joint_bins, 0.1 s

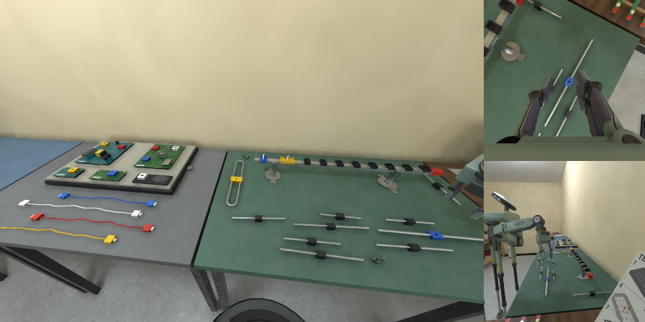R joints 96 109 -79 89 -91 83 49, 641 -484 158, 27 -36 -89, -80 -59 0, 44. Torso joints 607. Base. Camera 240 21 500, 77 19 -61, 24 -97 0

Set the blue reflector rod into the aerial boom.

125 128 124 127 127 131 142 93 128 128 128 128
